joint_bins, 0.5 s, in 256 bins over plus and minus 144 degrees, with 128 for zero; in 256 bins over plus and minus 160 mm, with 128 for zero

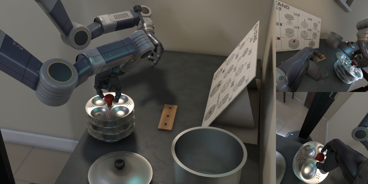R joints -1 63 -77 56 95 -97 -108, 394 51 155, 0 0 -100, -96 28 0, 24, tips 15 19 124, 15 74 125, 6 43 74, -10 40 66, -21 39 59. L joints 31 33 17 54 54 -109 -32, 471 285 162, -27 -82 -50, -95 31 0, 33, tips 15 -14 124, 15 -80 125, 7 -44 74, -10 -40 66, -21 -39 60. Torso joints 678. Base. Camera 719 -976 884, -18 81 -55, 98 20 -3

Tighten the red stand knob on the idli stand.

115 133 122 119 123 116 93 47 128 132 128 128 125 128 128 128 128 128 128 128 128 128 128 128 128 128 128 128 128 128 89 128 128 128 128 128 128 128 128 128 128 128 128 128 128 128 128 128 128 128
